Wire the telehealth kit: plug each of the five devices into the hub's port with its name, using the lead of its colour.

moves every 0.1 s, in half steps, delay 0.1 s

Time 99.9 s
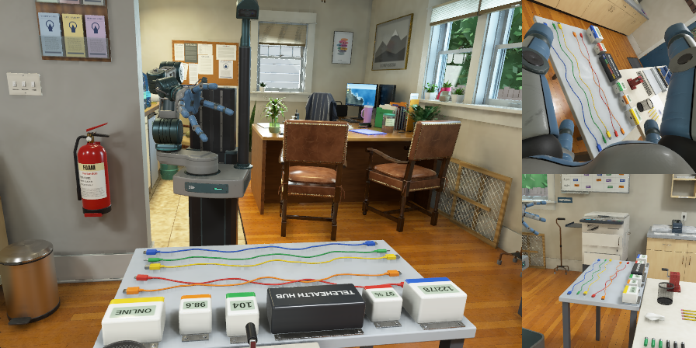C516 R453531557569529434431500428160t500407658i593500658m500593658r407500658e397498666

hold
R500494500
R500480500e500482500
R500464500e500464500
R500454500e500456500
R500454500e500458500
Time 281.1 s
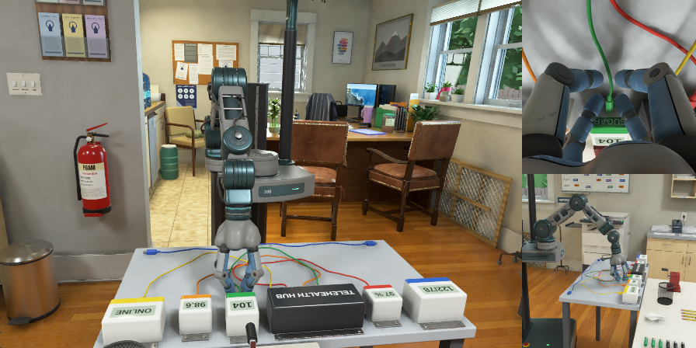C516 R487618438503598479579485441030t500475657i524500658m500525658r476500657e475506504

R506458520494486503500e495474541
R527456538492478503500m500503500
R553462552490470505500
R572476561489468506500
R579486562488468508500
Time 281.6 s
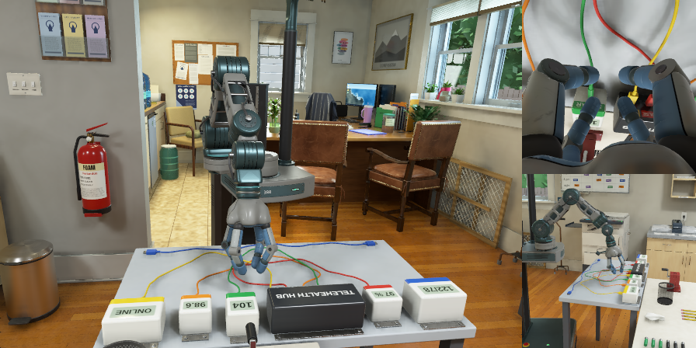C516 R498608448505596471591484461041t500470657i530500658m500530658r470500657e477497518

R582492562486466506500
R583492563487466505500
R583492563489466506500
R583494563489466506500e530492541
R585496564489466506500
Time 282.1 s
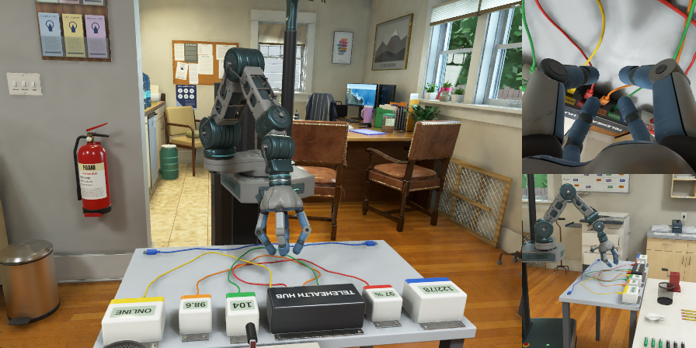C516 R518606464509592462599486491041t500470657i530500658m500530658r470500657e484492527

R582498564489468506500
R582500559493468507500
R579504559500468508500
R575504558507468510500
R572504555513468512500
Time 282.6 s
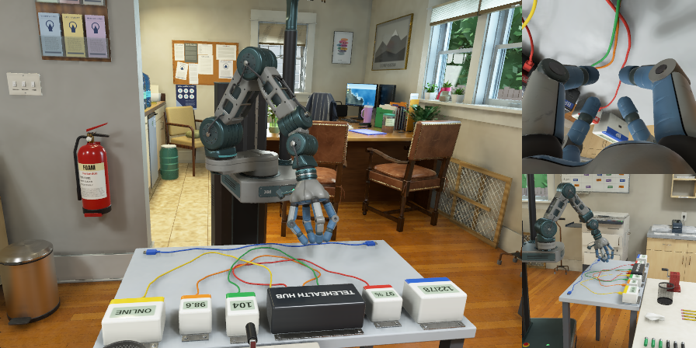C516 R540606481515591461597493521041t500470657i530500658m500530658r470500657e494491535

R572506555515470514500
R572510555516470512500
R570510554516470512500e544516491
R570510554515470514500e551518492
R572510555515468514500e553518492
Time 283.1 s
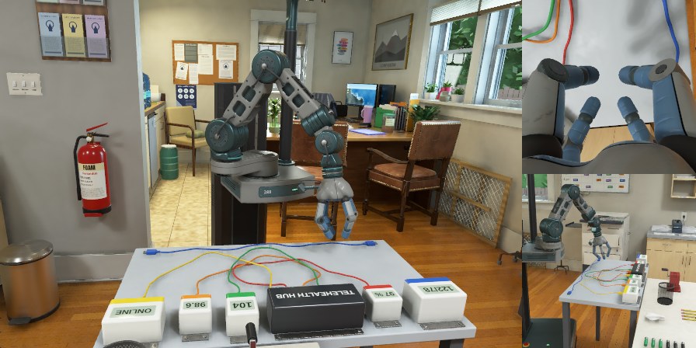C516 R560608498512597479586500550041t500470657i530500658m500530658r470500657e508494533

R572512555516468512500
R569512552516470512500
R566512550515472511500
R557514544512476511500
R544518535509480508500
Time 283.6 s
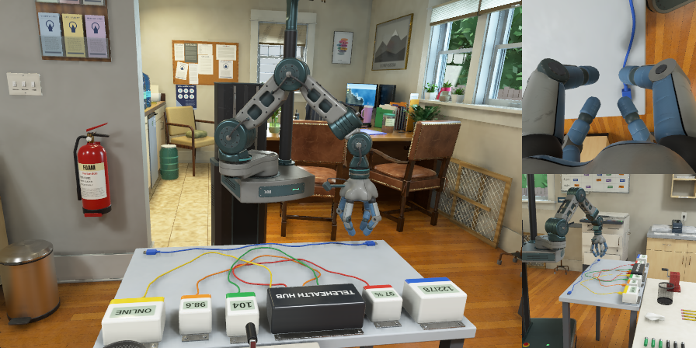C516 R578612512503600494570502572041t500470657i530500658m500530658r470500657e524499531

R528528520509482505500
R513534509507486504500
R506522503504492501500
hold
R500500500500500500500
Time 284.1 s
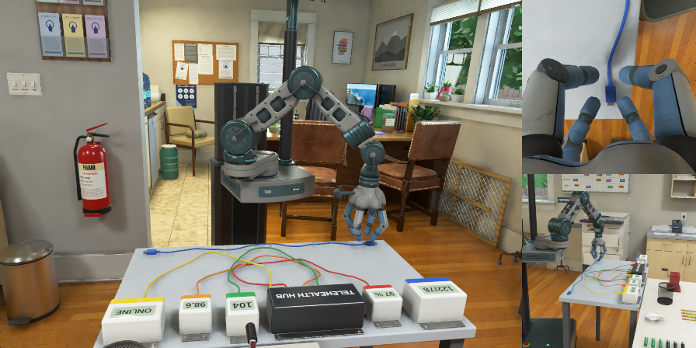C516 R582617515500600500562500579041t500470657i530500658m500530658r470500657e531503529

hold
R500502500
R499512501500498500500
R496526502500496500500
R497530500
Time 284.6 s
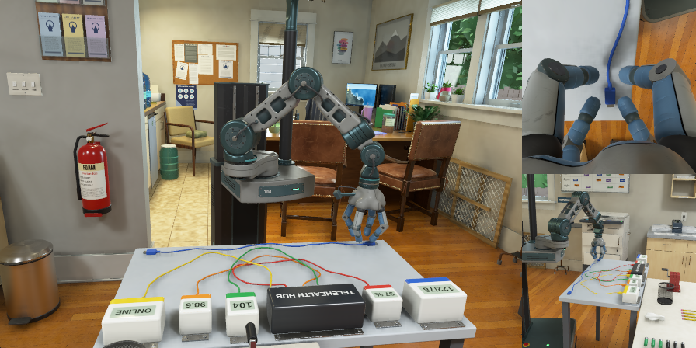C516 R582619515500600500561500579041t500470657i530500658m500530658r470500657e531504529

R500526500
R500516500
R500508500t500506500i494500500m500493500r505500500
R500504500500500500500t500512500i488500500m500488500r511500500
R499506499t500512500i488500500m500487500r511500500
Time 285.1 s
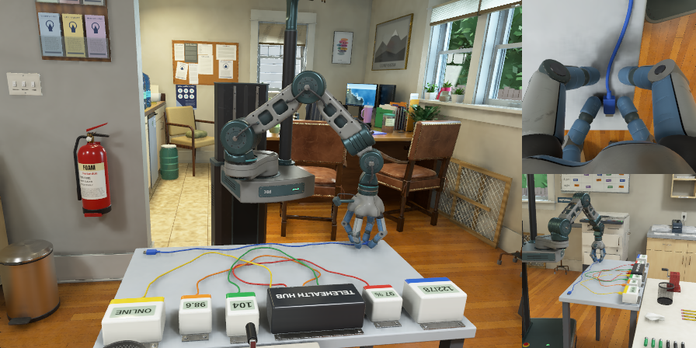C516 R582624516500600500560500580035t500473658i527500658m500527658r472500657e534507528

Rt500502499i497500499m500497499r502500499
Rt500501498i496500497m500494496r506500496
Rt500504496i491500494m500488493r512500493
Rt500506496i489500494m500485493r514500493
Rm500487494r513500494
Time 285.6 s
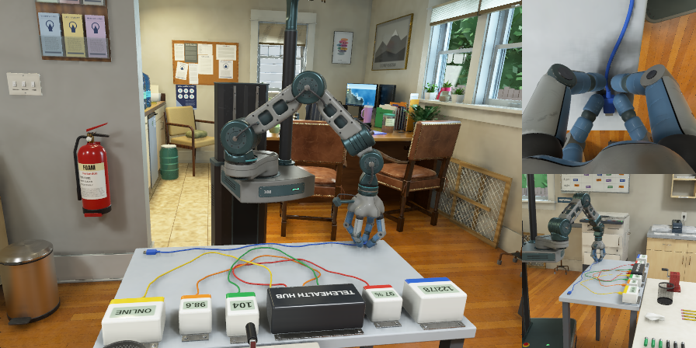C516 R582624515500600500560500580019t500483654i515500654m500521656r478500656e534507528

R497502500t500502499i497500498
R497496500
R497488500
R497480500i499500500m500486494r513500494
R494474500
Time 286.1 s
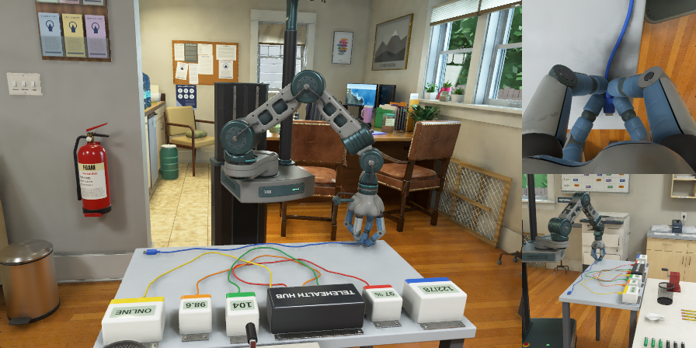C516 R581623515500600500560500580016t500486653i510500651m500521656r478500656e533506528

R490474499e479490505
R490478499t500501500
R493486499
hold
Rt500501500i498500499r514500494
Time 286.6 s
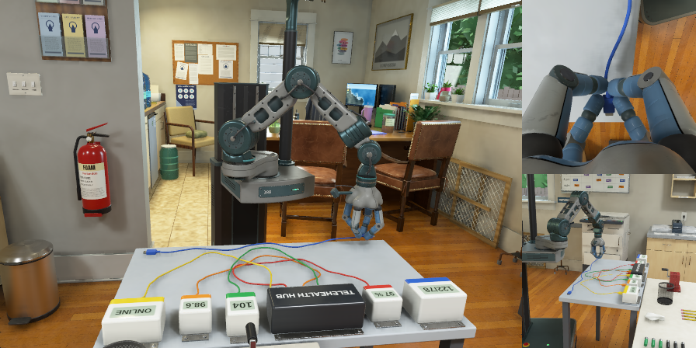C516 R580617515500600500560500580015t500486653i510500652m500521657r478500656e529503529

hold
hold
Rt500501500m500486494
hold
Rt500502500
Ri498500499m500485493r515500494
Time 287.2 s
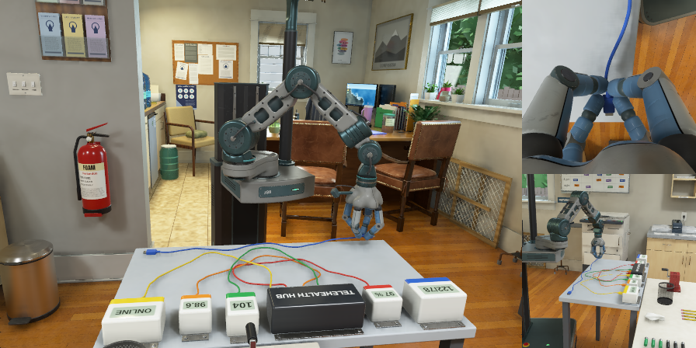C516 R580617515500600500560500580015t500487654i510500651m500521657r478500656e529503529

Rt500502499
Ri497500499
Rm500484493r516500493
hold
hold
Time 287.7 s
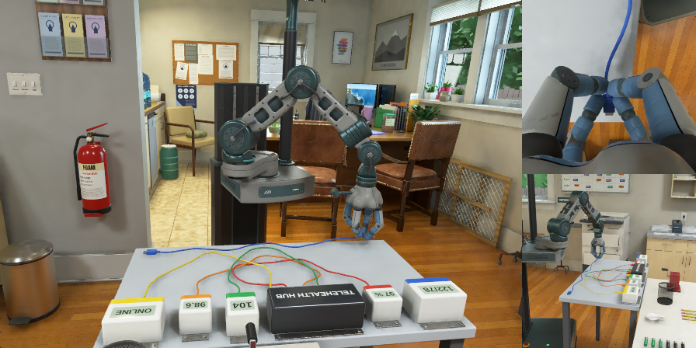C516 R580617515500600500560500580014t500487653i509500652m500521657r478500657e529503529

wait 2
Rt500499501i502500501m500489495r511500495
R500500497500502500500t500495503i508500504m500495498r505500498
R501498490500508497500
R503496481498518496500t500499500i501500501m500491496r509500496
R505492474500526494500t500505497i493500496m500485493r515500493
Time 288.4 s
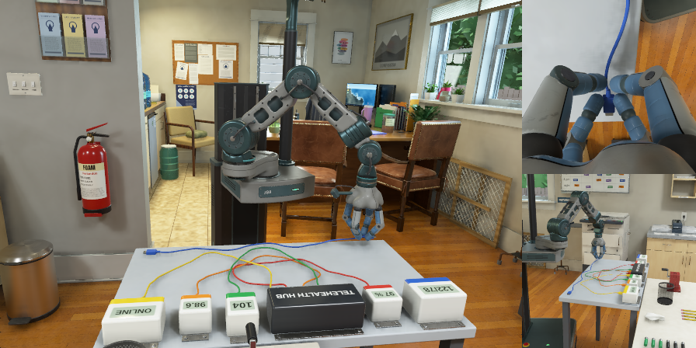C516 R580617514501600500564500577019t500483656i515500655m500521658r477500657e528503529

R507490469498532493500t500506496i491500495m500484492r516500492
R506490464497534492500t500504498r516500493
R506492464497536492500t500501500i498500499m500486493r514500494
R507492466497536492500t500501500i498500499m500485493r515500493
R508490464497534492500i497500499r516500493
